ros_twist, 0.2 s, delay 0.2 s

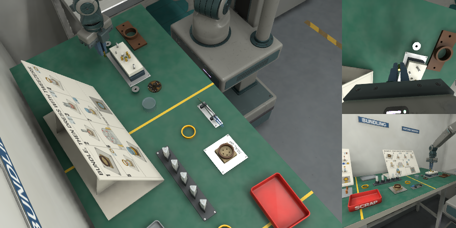R 491 -55 66, 0 -1 -100, -95 -31 0, 6. Camera 697 757 980, -25 -44 -86, -83 56 -5

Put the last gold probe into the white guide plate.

twist: {linear: {x: -0.088, y: 0.061, z: -0.031}, angular: {x: 0.00, y: 0.00, z: 0.00}}
gripper: {position: 0.004}
